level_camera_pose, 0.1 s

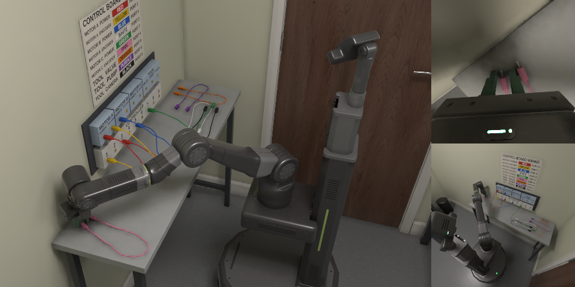R -440 1159 1083, -13 98 16, 75 0 66, 25. Base. Camera 1177, 1 60 80, 100 -1 0
R390790521487598516575500566025 B500500500

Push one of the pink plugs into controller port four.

R392783520483597517572500569025
